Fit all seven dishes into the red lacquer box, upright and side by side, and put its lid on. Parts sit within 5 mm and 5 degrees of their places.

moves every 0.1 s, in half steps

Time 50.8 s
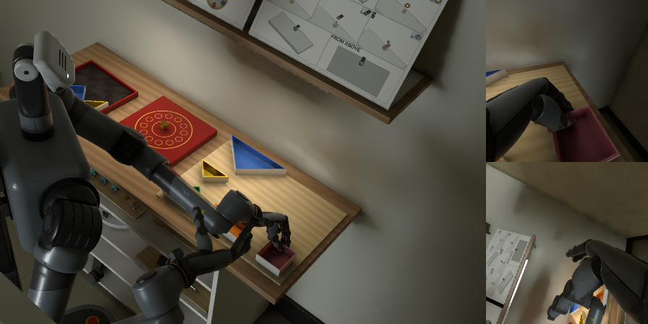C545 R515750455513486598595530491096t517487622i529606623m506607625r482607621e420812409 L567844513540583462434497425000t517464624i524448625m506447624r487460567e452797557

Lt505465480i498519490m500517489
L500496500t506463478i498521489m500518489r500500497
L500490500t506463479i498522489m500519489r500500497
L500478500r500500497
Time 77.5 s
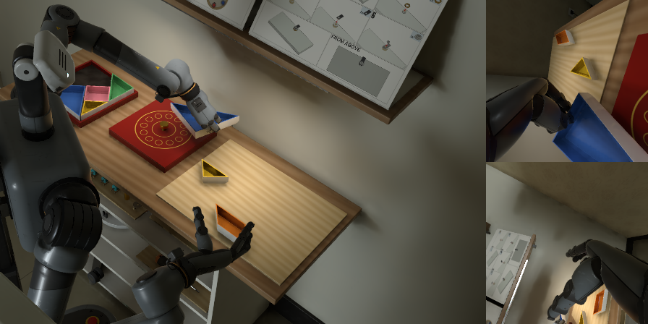C545 R515750455513486598595530492096t517487622i529606623m506607625r482607621e420812409 L510823614542582538447489584000t517462623i524448625m506449624r487458557e399746621

L395492572500470500500
L398494573500468500500
L398496573501468502500
L398496573501470502500
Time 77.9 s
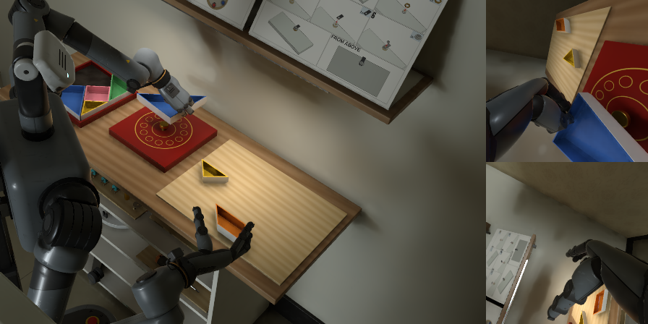C545 R515750455513486598595530492096t517487622i529606623m506607625r482607621e420812409 L487822630532583546429489569000t517462623i524448625m506449624r487458557e380737618

L398496573501470502500
L399498573500468500500
L398500573500468500500
L398500573501470502500
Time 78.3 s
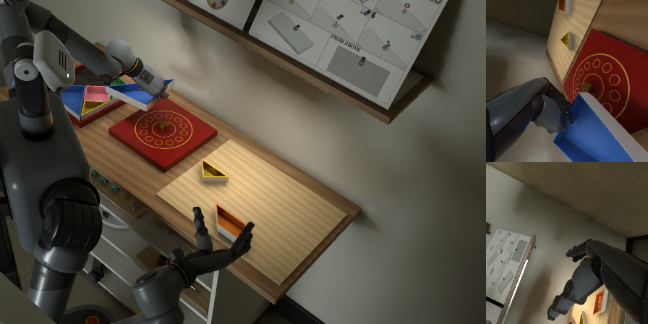C545 R515750455513486598595530491096t517487622i529606623m506607625r482607621e419812409 L464822646521583552415489551000t517462623i524448625m506449624r487458557e368727611

L399500575501468502500
L398502573501468502500
L398504573500468500500
L398506573500468500500m500516490r500499499
